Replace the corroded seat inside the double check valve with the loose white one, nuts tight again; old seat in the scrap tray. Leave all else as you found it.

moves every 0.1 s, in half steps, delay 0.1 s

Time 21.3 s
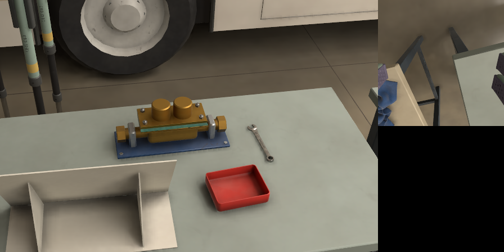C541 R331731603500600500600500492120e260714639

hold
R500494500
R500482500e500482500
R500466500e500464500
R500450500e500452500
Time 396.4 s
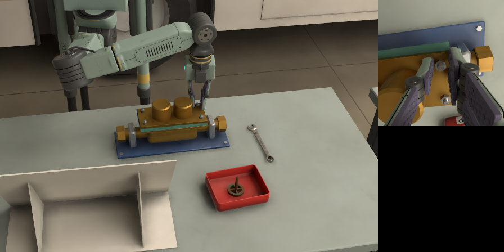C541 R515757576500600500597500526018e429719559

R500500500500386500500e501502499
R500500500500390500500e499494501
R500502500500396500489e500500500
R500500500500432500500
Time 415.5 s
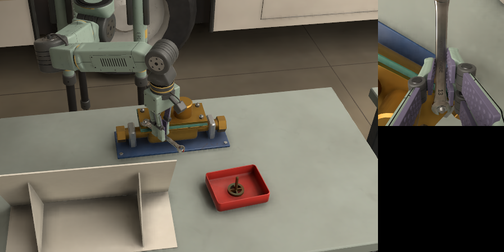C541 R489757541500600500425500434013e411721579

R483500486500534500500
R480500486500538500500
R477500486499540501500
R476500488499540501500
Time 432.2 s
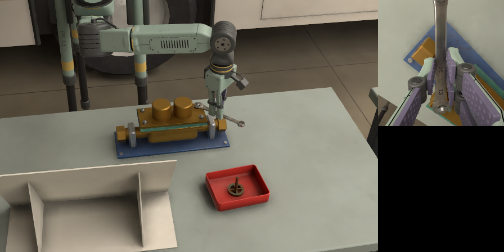C541 R529757566501600500443501418013e441710582

R500486503
R500474503
R507466501
R520468500500504500500
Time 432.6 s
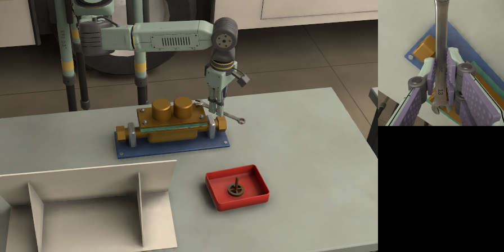C541 R530753566500600500444500417013e443709584

R542480497500514500500
R565496496500526500500
R585518496500536500500
R592536494497544500500
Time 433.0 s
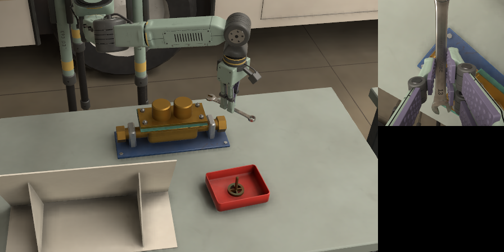C541 R542752565500600501431501427013e457709587

R589556494497546500500
R582568496499548499500
R565582496499548499500
R551588496499546499500
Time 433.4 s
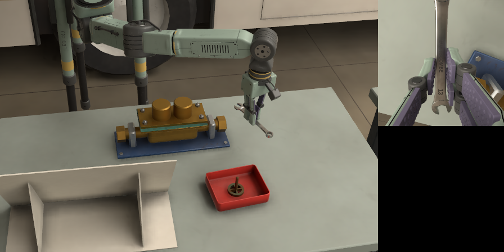C541 R558765564499600501411500454013e474718592

R535588498499538499500
R520574497499524499500
R507554498499512499500
R503534500
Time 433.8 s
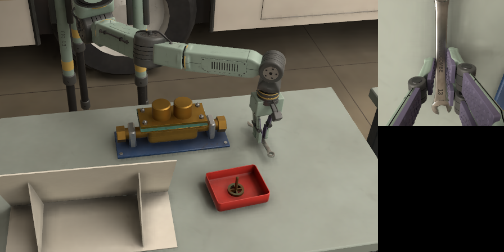C541 R564781564500600500404500472013e478725592

R500514500500502500500
R499506499500500500515
R500502500500500500500
hold
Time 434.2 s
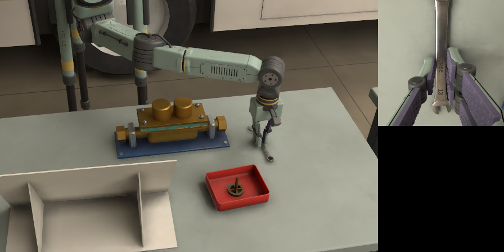C541 R564783564500600500404500473013e478726592

hold
hold
hold
hold
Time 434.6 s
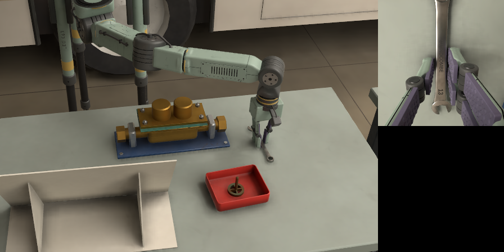C541 R564783564500600500404500473024e478726592

hold
hold
hold
R500480500
R497456500500500500503
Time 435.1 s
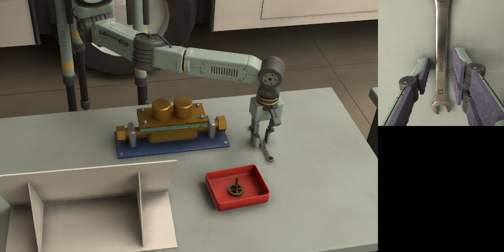C541 R564782564500600500404500473028e478726592

R493430504
R486416512500500500513
R473412519
R462416527500500500520
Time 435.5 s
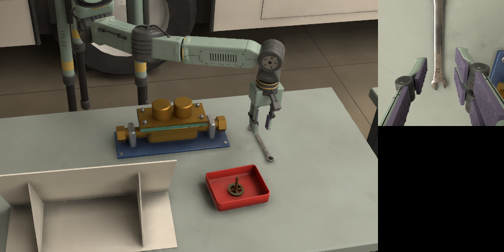C541 R561766566500600500404500473041e475718593

R454424533
R451438536500500500513
R459454530
R471470522501500501500
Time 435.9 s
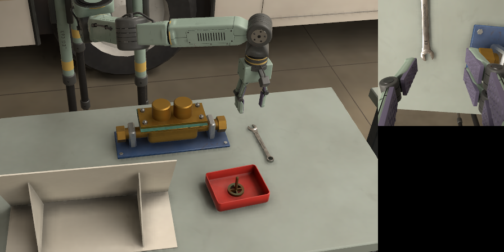C541 R551752573501600499404501473060e464708591

R486486512
R494494506
hold
hold
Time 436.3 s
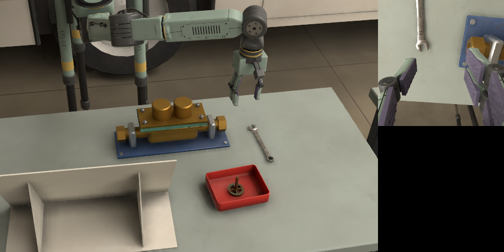C541 R549750575500600500404500473060e462707591

hold
hold
hold
hold
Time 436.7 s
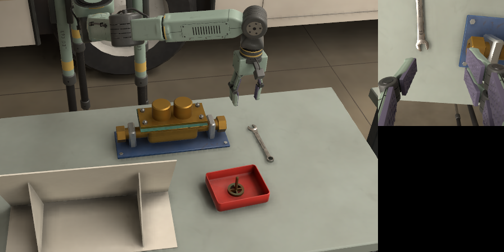C541 R549750574500600500404500473060e462707591

hold
hold
hold
hold
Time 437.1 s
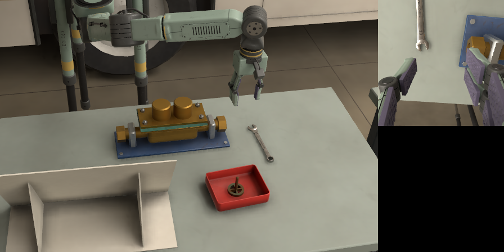C541 R549750574500600500404500473060e462707591

done
